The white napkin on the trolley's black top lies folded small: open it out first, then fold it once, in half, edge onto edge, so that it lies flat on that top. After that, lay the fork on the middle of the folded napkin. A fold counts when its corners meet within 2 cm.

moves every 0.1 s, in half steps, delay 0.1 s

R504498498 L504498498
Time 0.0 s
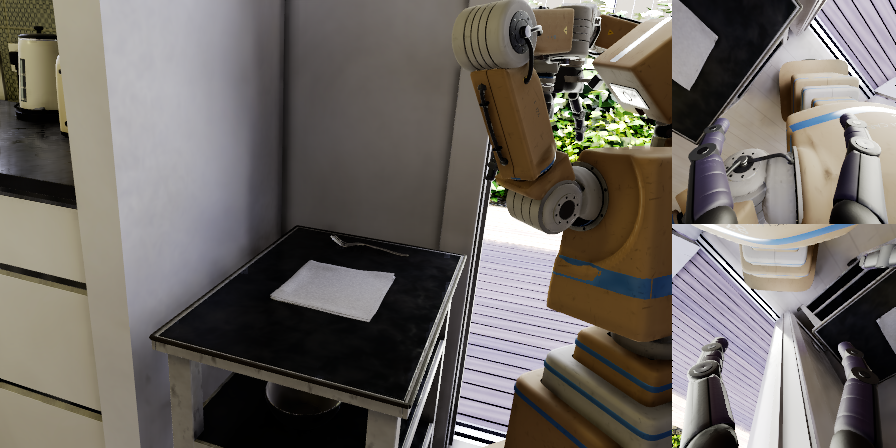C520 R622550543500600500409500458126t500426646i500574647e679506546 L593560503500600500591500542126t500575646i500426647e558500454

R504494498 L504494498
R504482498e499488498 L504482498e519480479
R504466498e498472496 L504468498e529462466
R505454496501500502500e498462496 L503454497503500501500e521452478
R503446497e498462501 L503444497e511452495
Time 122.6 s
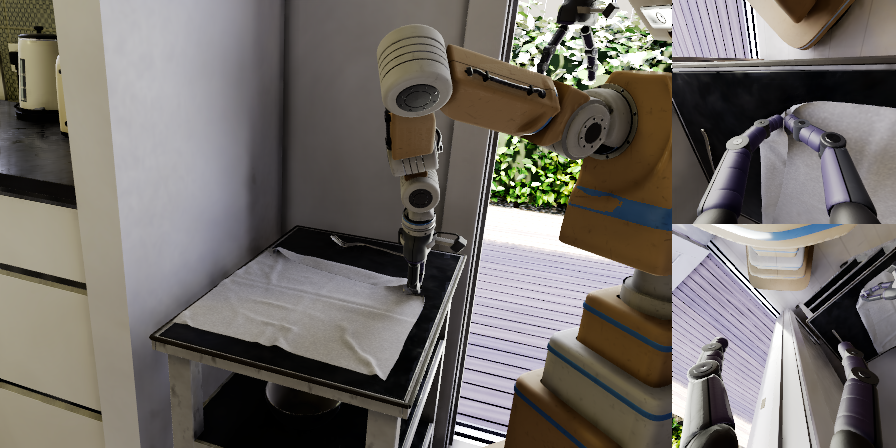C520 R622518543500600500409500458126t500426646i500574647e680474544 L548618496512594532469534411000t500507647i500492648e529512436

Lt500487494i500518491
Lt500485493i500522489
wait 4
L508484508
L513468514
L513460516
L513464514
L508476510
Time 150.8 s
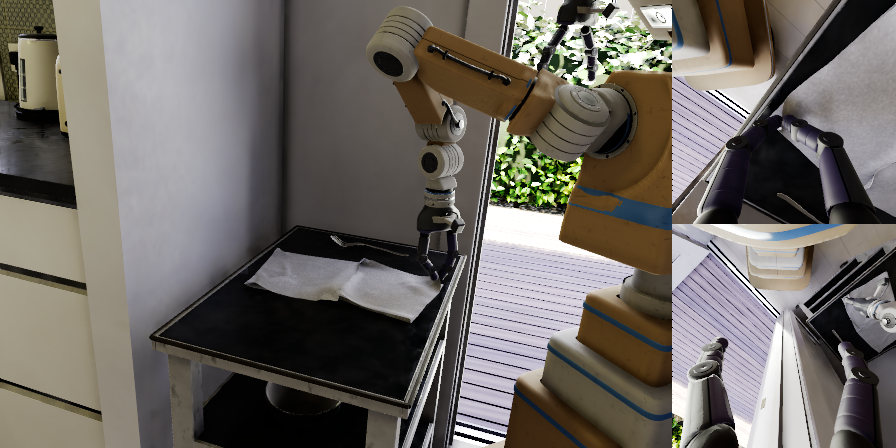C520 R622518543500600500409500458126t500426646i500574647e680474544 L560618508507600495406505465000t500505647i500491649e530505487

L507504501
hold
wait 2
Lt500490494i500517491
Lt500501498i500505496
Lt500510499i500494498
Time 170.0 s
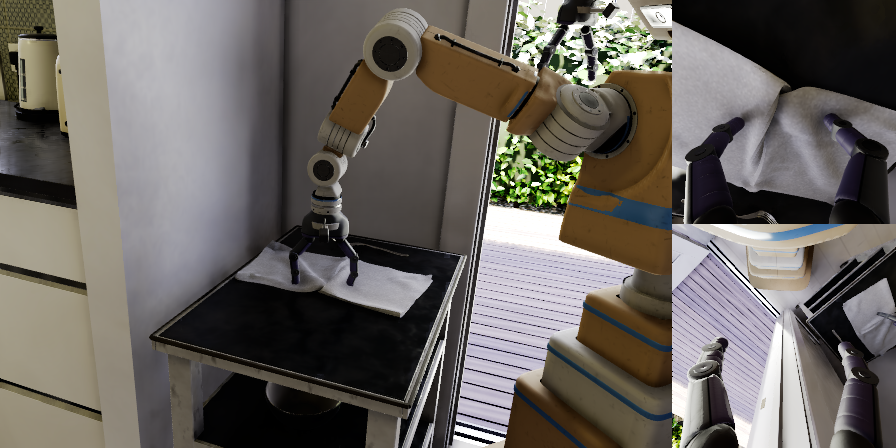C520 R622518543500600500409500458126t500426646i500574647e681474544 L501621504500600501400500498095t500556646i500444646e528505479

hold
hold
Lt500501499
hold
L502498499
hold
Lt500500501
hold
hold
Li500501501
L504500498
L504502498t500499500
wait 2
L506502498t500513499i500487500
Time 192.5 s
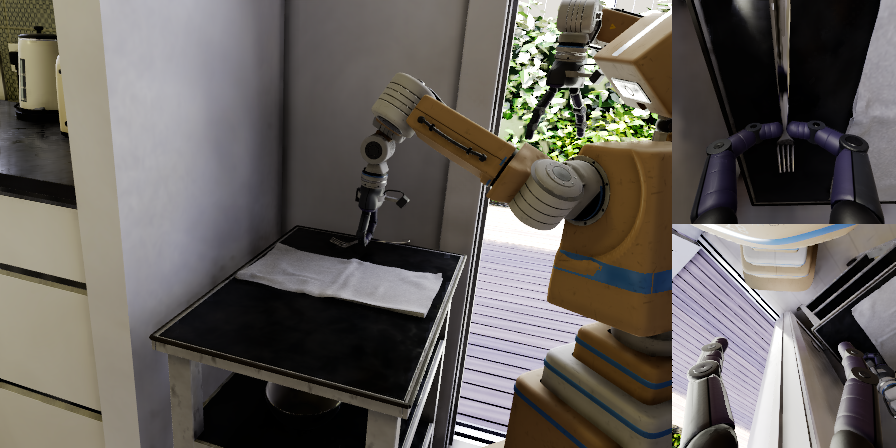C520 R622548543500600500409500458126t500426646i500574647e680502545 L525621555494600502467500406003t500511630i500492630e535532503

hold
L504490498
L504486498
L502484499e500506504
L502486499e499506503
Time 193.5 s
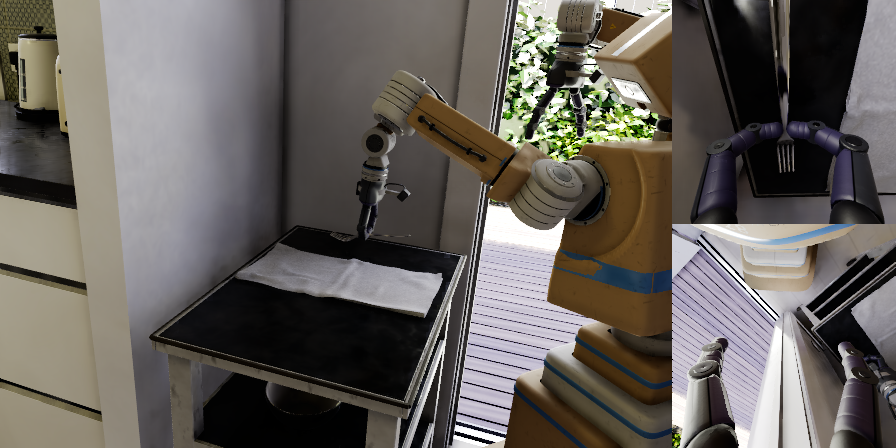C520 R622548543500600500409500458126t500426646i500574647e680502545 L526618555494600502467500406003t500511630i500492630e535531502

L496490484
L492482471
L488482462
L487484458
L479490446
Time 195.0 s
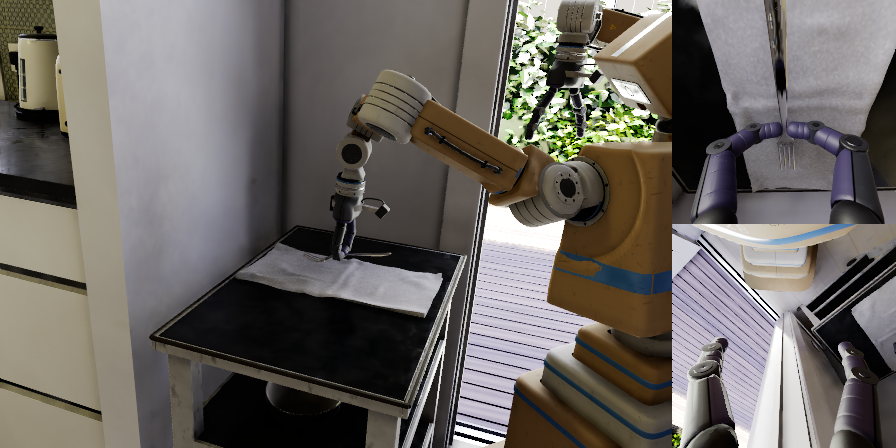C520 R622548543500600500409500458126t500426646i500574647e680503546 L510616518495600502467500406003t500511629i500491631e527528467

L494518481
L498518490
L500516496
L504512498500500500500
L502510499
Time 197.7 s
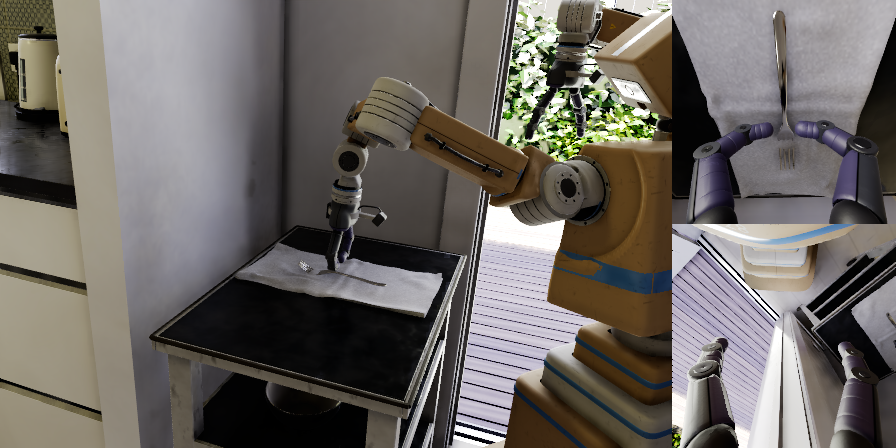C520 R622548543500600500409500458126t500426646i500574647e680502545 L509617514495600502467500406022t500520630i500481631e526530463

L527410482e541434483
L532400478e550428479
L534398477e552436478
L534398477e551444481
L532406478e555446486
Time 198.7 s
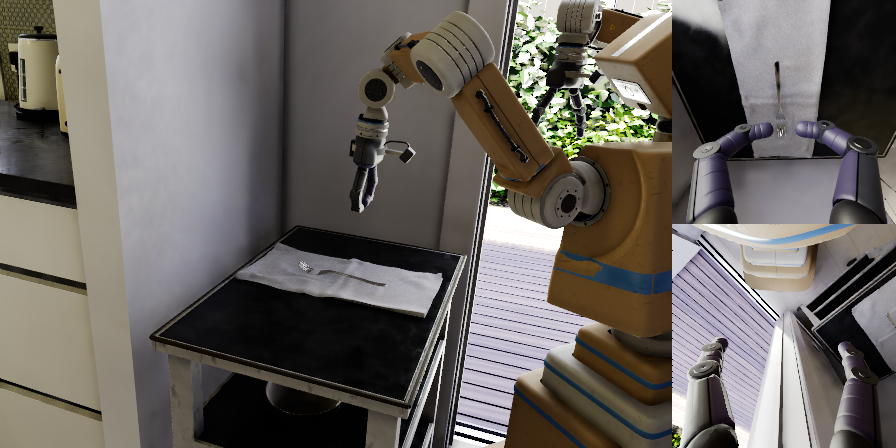C520 R622548543500600500409500458126t500426646i500574647e680503546 L519584507495600502467500406022t500520630i500481631e545507455

hold
hold
hold
hold
hold
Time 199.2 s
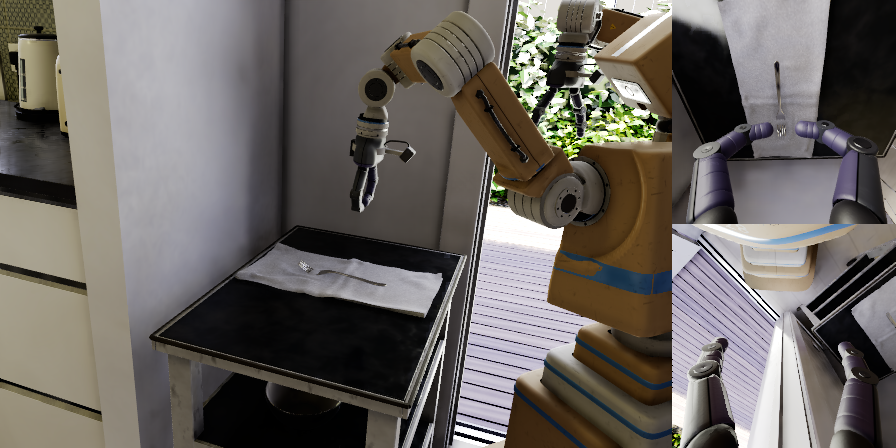C520 R622548543500600500409500458126t500426646i500574647e680503546 L519584507495600502467500406022t500520630i500481631e545507455

hold
hold
hold
hold
hold
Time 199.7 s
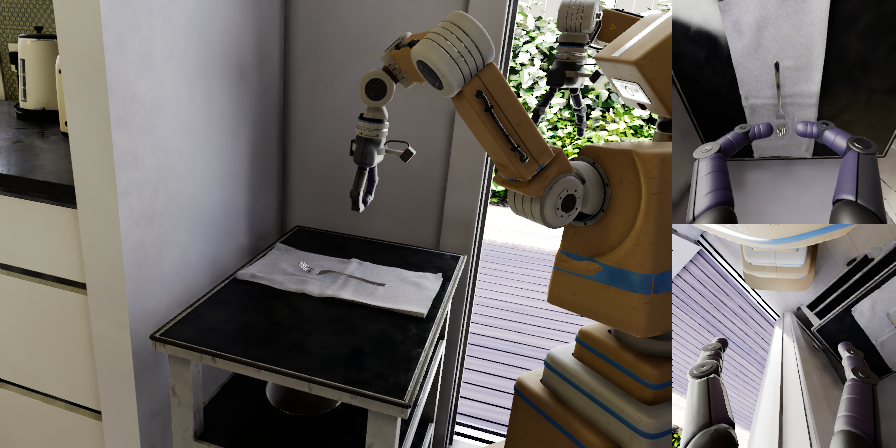C520 R622548543500600500409500458126t500426646i500574647e680503546 L519584507495600502467500406022t500520630i500481631e545507455

done
